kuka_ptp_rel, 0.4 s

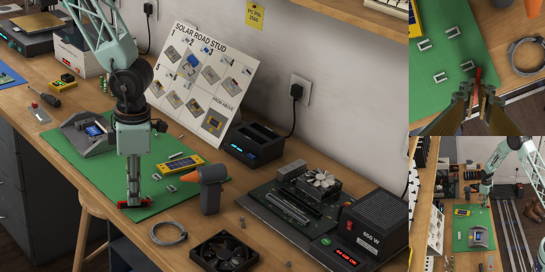R joints 55 43 108 -1 29 157, 457 -612 47, 0 -1 -100, -52 -86 1, 7. Torso joints 155. Base. Camera -215 -1616 977, 57 63 -52, 76 -65 5

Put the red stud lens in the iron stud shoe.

PTP_REL {A1 0.00, A2 -0.68, A3 -0.11, A4 0.02, A5 0.78, A6 -0.03}
GRIP(0.2)
